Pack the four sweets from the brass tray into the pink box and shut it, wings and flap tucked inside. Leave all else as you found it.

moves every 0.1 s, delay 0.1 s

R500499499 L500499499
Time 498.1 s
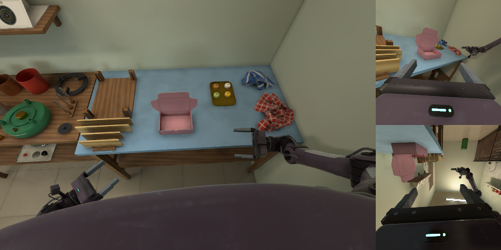C560 R552674328401507509492509401110e607596273 L422668296569507572571474435110e385589206

R501499500498501500500
R502498502494503500500
R503497505487506500500
R505495509480510500500
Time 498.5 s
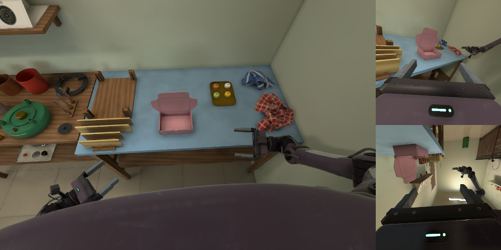C560 R552674329401508512489502401110e607596273 L422668296569507572571474435110e385589206

R506494511475512500500
R506493511473513501500
R506493512473513502500
R507494511473513502500 L500500499
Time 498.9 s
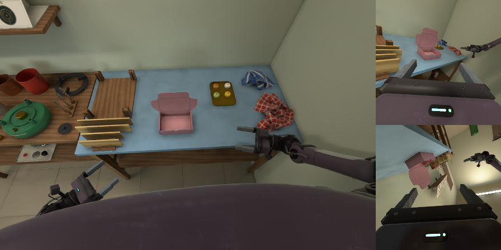C560 R555671335405515527469460414110e614590268 L422668296569507572571474435110e384589206

R507494511474513503500
R507494512474514504500
R507494511473514504500
R507494511474514504500
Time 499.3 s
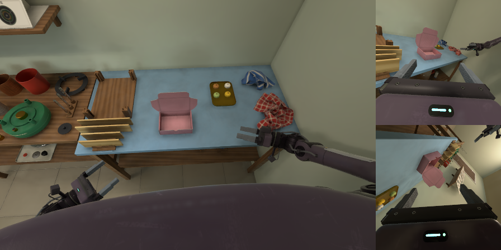C560 R558669340410522538458431441110e617586264 L422668296569507572571474435110e384589206

R507494511474515505500
R507494510474515506460
R507494510475515506460
R507494511475515506460
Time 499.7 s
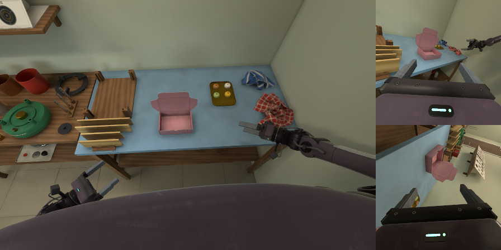C560 R561666346418534547457411489109e621581261 L422668296569507572571474435110e384589206

R508493511475516506500
R507493510475516507461
R507494510476517507500
R508494511477517506500
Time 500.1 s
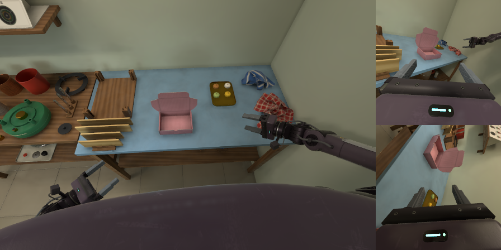C560 R564664351427545552469411534070e623577260 L422668296569507572571474435110e384589206

R508493510477518507500
R507493510477518507500
R508494510477519506500
R509493511478520506500
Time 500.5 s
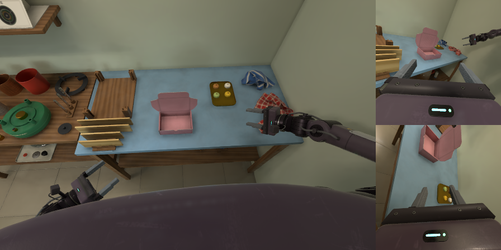C560 R568661356437557553493428569056e624573260 L422668296569507572571474435110e384589206

R508493510478520507500
R508493510479521507500
R509493510480522506500
R509493510480522505500
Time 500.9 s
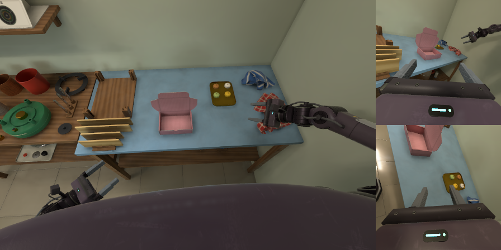C560 R572658361448568552525454585056e624572261 L422668296569507572571474435110e384589206

R508492510481522505500
R509492511482524504500
R510492511483525504500
R510492511484525504500
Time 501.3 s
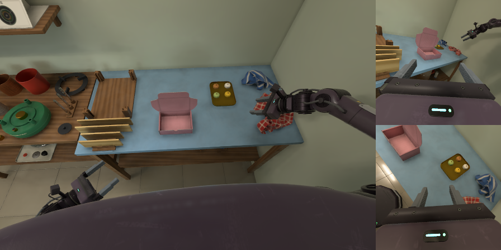C560 R576655366461578548558481579056e623574265 L422668296569507572571474435110e384589206

R510492511485526503500
R510491511486527502500
R510491511487528501500
R510491512489528501500
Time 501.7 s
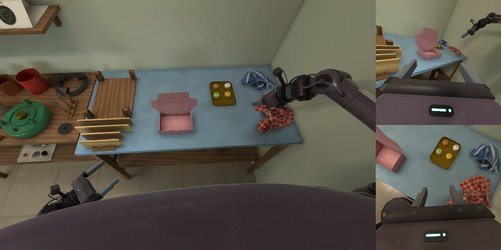C560 R580652371474586544583497555056e620577269 L422668296569507572571474435110e384589206

R511491512491529500500
R511490512493530499500
R511490512495529499500
R511490511497528499500
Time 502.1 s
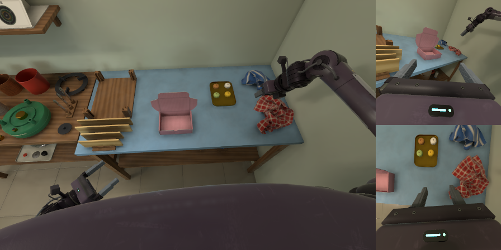C560 R585648377493592540599502513056e615581277 L422668296569507572571474435110e385589206

R509492508499523498500
R506494505500516498500
R504496502500509499500
R502498500
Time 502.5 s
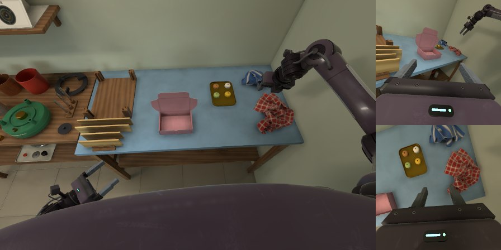C560 R589645380507592538598500481056e610583284 L422668295569507572571474435110e385589206

hold
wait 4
R500499498
hold
hold
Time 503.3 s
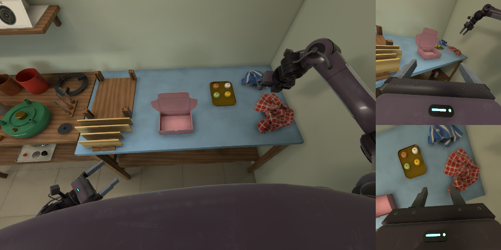C560 R589645380507592538598500481056e610583284 L422668296569507572571474435110e385589206

hold
B504499505
B513497516
B525495530
B535493542
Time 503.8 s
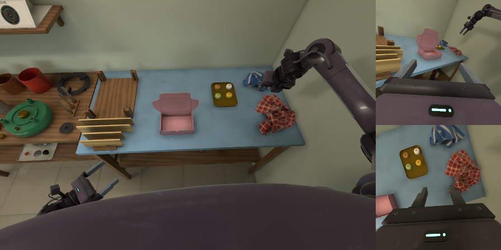C560 R589645381507592538598500481056e609584290 L422668297569507572571474435110e385589208

B541491549
B542491549
B537493544
B528495535
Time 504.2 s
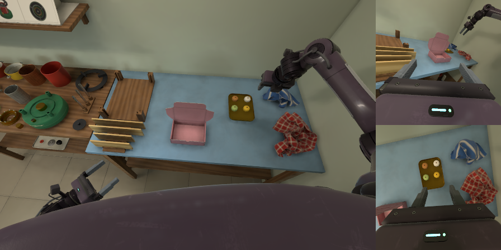C560 R588646381507592538598500481056e609583283 L422668296569507572571474435110e384589205

B516497521
hold
hold
hold
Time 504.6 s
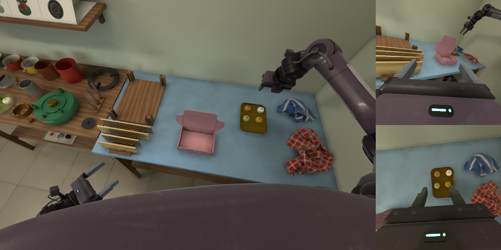C560 R589645379508592538598500481056e611583282 L423668294569507572571474435110e385588204

hold
hold
hold
hold
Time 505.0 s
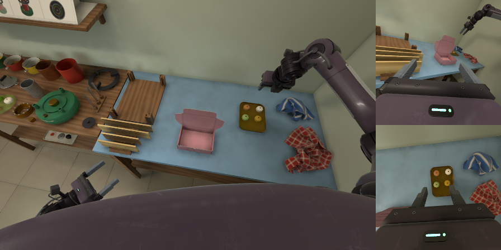C560 R589645381507592538598500481056e609583284 L422668296569507572571474435110e384589206

hold
hold
hold
R500501499 L500501500
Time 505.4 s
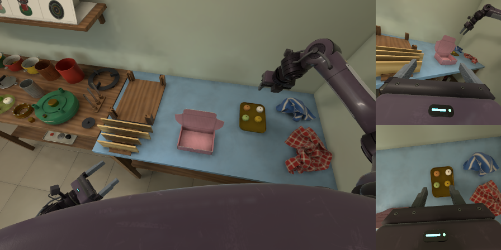C560 R589645380507592538598500481056e610583284 L422668295569507572571474435110e385589206

R500506500e498506502 L500505500e500507501
R500512500e499514502 L500512500e500513500
R500518499e499520502 L500519499e500520501
R500522499e499522501 L500523499e501524502
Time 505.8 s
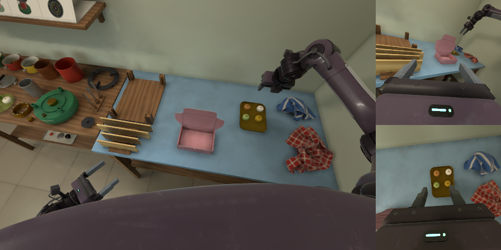C560 R589646380507592538598500481056e610585284 L422668296569507572571474435110e385590206

R500526498e498523500 L500526499e502525503
R500522499e498521501 L500522499e501522502
R500517499e499519502 L500518499e500519500
R500518499e499520501 L500519499e500520500
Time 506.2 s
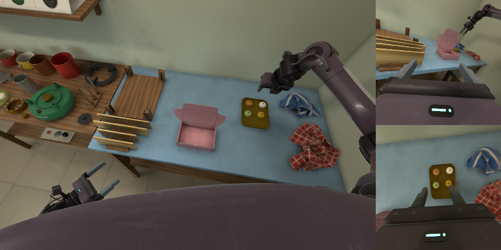C560 R589647381507592538598500481056e609585284 L422670296569507572571474435110e385591206

R500519498e499520501 L500519499e500520501
R500518498e499519501 L500517499e499519501
R501518499e499520501 L501518499e499519501
R501519499e499520502 L501519499e500520501
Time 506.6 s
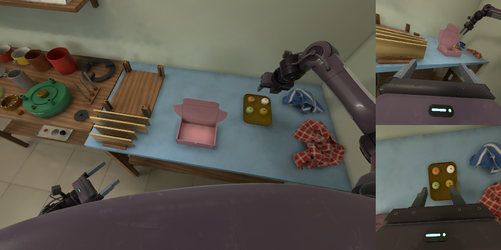C560 R589647380507592538598500481056e610584284 L422670296569507572571474435110e385590206

R500517499e499519502 L500517499e500519500
R500511499e499518502 L500512499e498515498
R500504499 L500505499
R500500499
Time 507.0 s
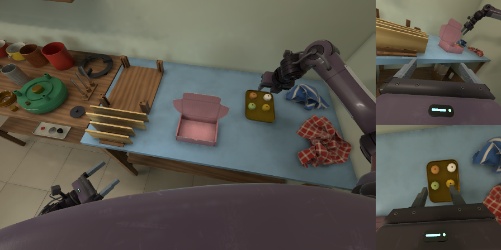C560 R589645380507592538598500481056e610583284 L422668296569507572571474435110e384589206

L500500499
hold
hold
R501508506
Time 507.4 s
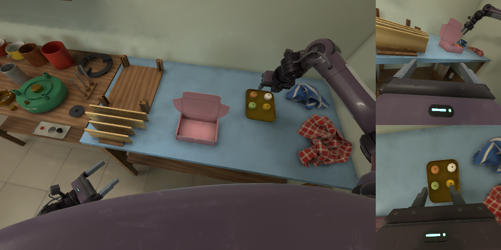C560 R589645380507592538598500481056e610583284 L422668296569507572571474435110e385589206

R502516514
R502524522
R502531528
R503533530500499500500
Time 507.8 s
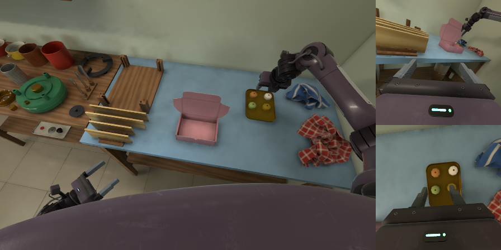C560 R589652387507592538598500481056e605585288 L422668296569507572571474435110e385589206

R503530528
R502522520
R502513512
R501505505
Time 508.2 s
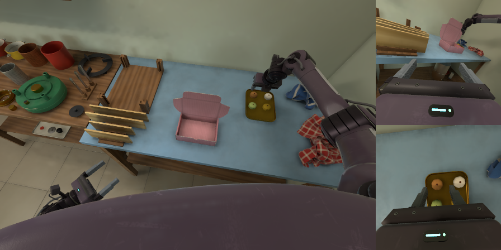C560 R590665398507593537598500482056e594587298 L422668295569507572571474435110e385589205

R500500500501500500500
hold
hold
R501511501
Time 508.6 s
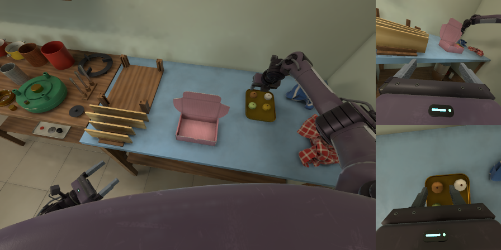C560 R591667400507592538598500482056e592587299 L422668296569507572571474435110e385589206

R501522503
R500522503
R501518502
R501513501
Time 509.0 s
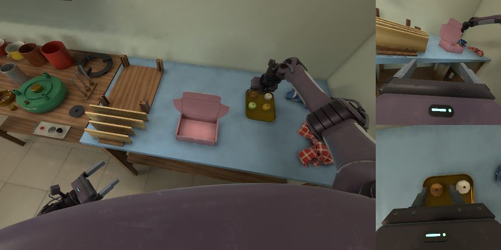C560 R591674401507592537598500482056e586587302 L422668296569507572571474435110e385589206

R500508499
R500503498
hold
hold
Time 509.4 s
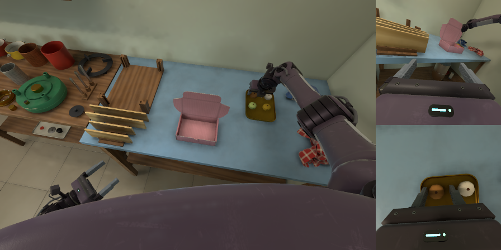C560 R591679402507592538598500482056e582587304 L422668295569507572571474435110e385589206

R500499499500500500479
hold
hold
hold
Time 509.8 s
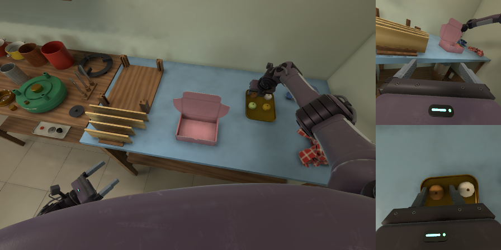C560 R591679402507592538598500482056e581587305 L422668295569507572571474435110e385589206

hold
hold
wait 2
R500497498500500500495
R500488498
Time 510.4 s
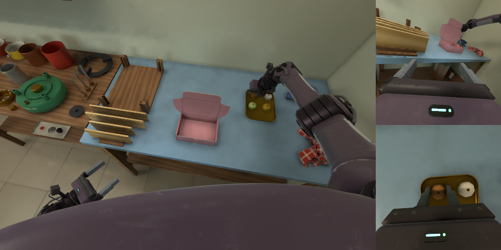C560 R591679402507592538598500482039e581587305 L422668295569507572571474435110e385589206

R500477498
R501471497
R501472497
R500482499
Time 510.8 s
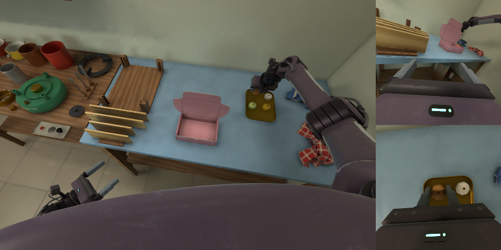C560 R591671402507592538598500482039e588586302 L422668295569507572571474435110e385589206

hold
R499499499
hold
hold
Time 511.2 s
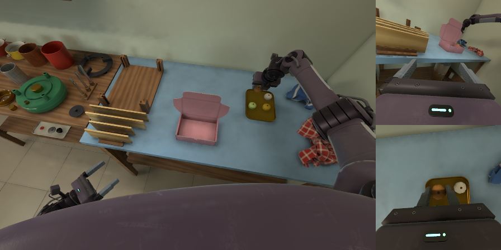C560 R591666402507592537598500482039e590586301 L422668296569507572571474435110e385589206

hold
hold
R497498491
R494497482
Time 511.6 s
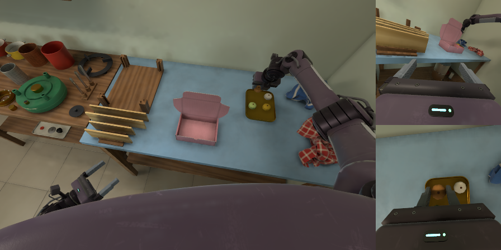C560 R591666402507592537598500482039e591586300 L422668295569507572571474435110e385589206

R490496468e526508475
R485495456500499501500
R481494450
R479493449499499500500
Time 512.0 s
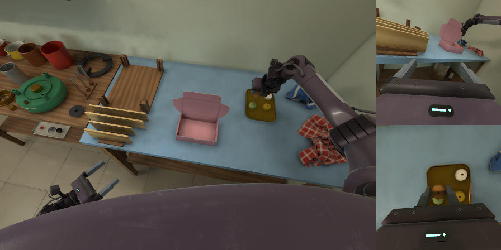C560 R586665389507592538598500483039e601589289 L422668295569507572571474435110e385589205

R477494450498499500500
R474495452
R471494454499499501500
R467494456
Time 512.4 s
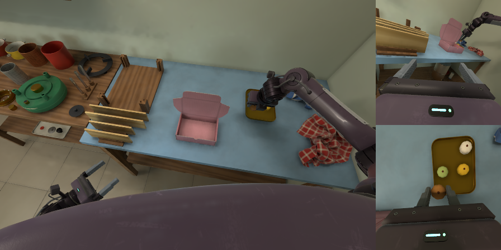C560 R576662368506593537599500484039e610589277 L422668296569507572571474435110e385589206

R462494461499499500500
R457495467e491510504
R452496475499499500500
R448497482
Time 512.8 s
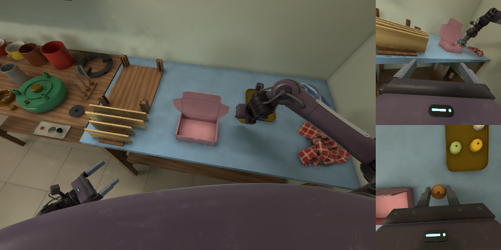C560 R557659349506593536599500485039e608593275 L422668296569507572571474435110e385589206

R446499489499499500500e468514529
R446500497499499500500e467502539
R447502504499499500500e464496541
R448505508499499501500e460495538
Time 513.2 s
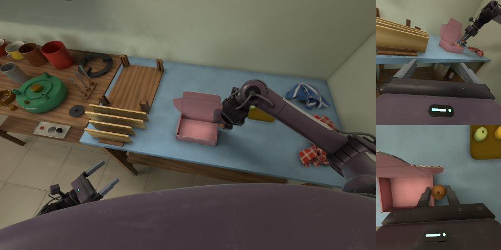C560 R536659346505593535599500487039e598597285 L422668296569507572571474435110e385589206

R450508512499499501500e458498531
R452512514
R460517514500499500500
R470523512500499501500
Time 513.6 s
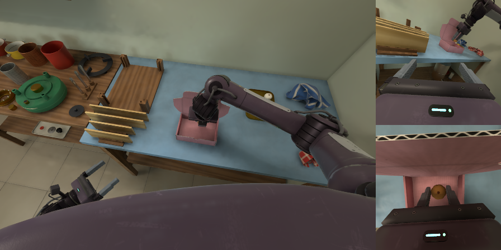C560 R511664352504594534599500488039e575597300 L423668296569507572571474435110e385589206

R485528507500499501500
R497529502500499501514
R502522500501500501513
R503513499
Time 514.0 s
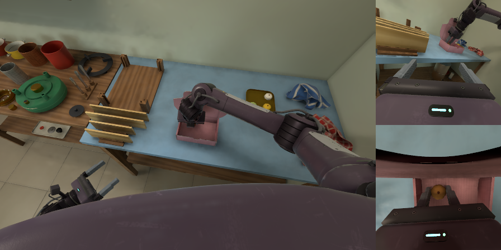C560 R504676355504594533599500489039e572599300 L423668296569507572571474435110e385589206

R502506498
hold
hold
hold
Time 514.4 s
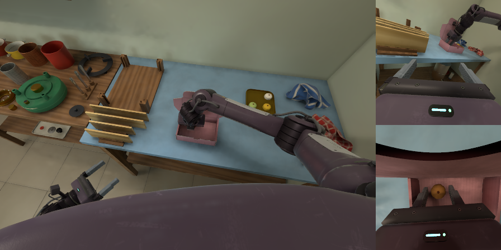C560 R505679355504594534599500489052e572599299 L423668296569507572571474435110e385589206

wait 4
R502499500
hold
hold
hold
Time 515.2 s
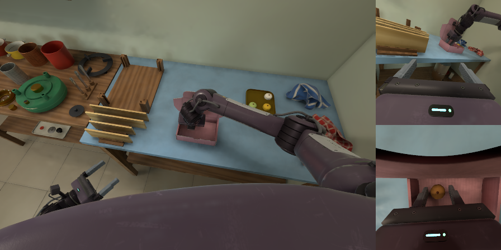C560 R505679355504594534599500489052e572599299 L423668296569507572571474435110e385589206

R501490499
R502480499
R507474496
R515473493500501500504
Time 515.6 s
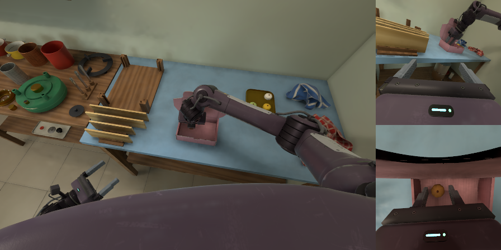C560 R506673355504594534599500489052e573599299 L423668296569507572571474435110e385589206

R529476490
R541481487
R549487487500501500500
R551492488
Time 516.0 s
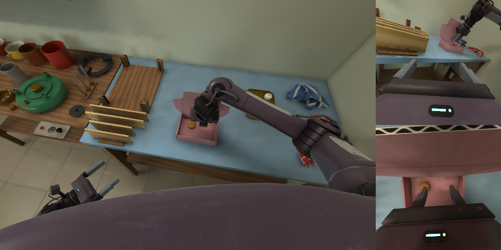C560 R522663350504594535599500488056e588597294 L423668296569507572571474435110e385589206

R551496491499501500500
R552497494
R552499498500501500500e538479479
R552501502e534477479
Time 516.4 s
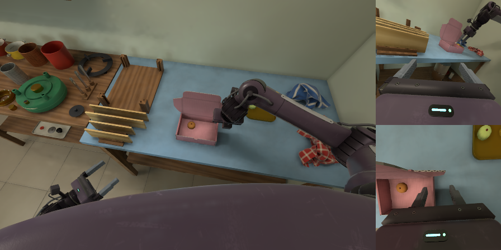C560 R542661347504594534599500487056e601592286 L422668296569507572571474435110e385589206

R551502506500501500500e528478481
R550503510
R549504515501501500500
R547504519
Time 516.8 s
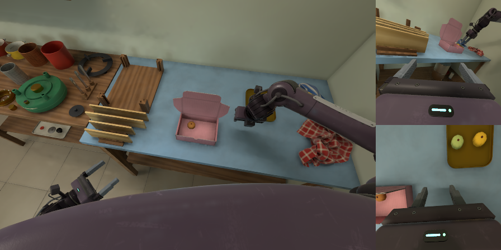C560 R567663352505594534599500485056e616581276 L422668296569507572571474435110e385589206

R545504524500501500500
R543504527500501500500
R540504531501501500500
R538503533501501499500
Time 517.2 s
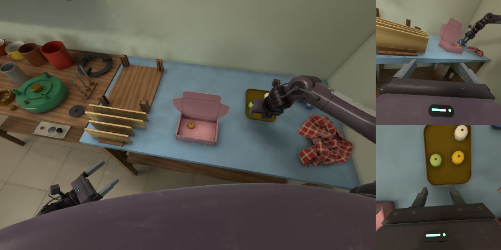C560 R586665364505594534599501484056e617579276 L422668296569507572571474435110e384589206

R535502533
R531502531500501500500
R522501523
R514499514
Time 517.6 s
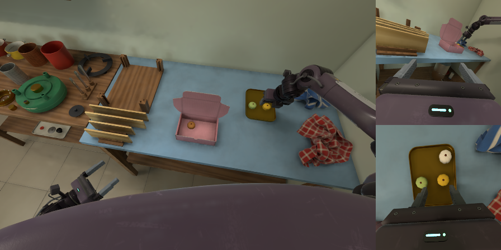C560 R599666378505594534598501483056e611581283 L422668296569507572571474435110e384589206

R507499506
hold
hold
hold
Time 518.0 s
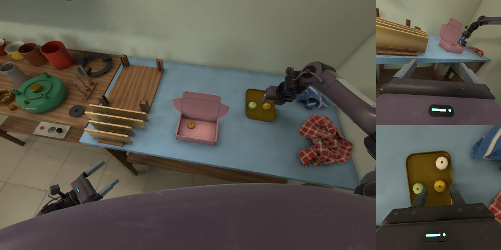C560 R601666380506594534598500483056e611581285 L422668296569507572571474435110e384589206

hold
hold
R499499499
hold
R499499499
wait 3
R501510502
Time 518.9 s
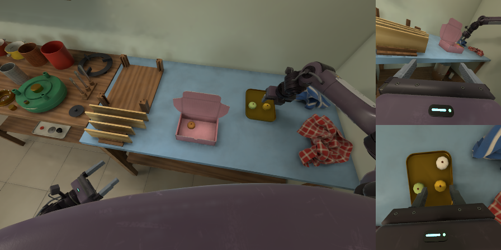C560 R601666380506594534598500483056e611581284 L422668296569507572571474435110e384589206

R501521506501501500500
R501523506
R501519503e490505508
R501513501
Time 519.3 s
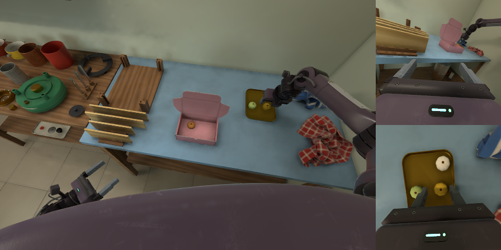C560 R601675382506594535598500482056e606584288 L422668296569507572571474435110e384589206

R501507500
R500504499
hold
hold
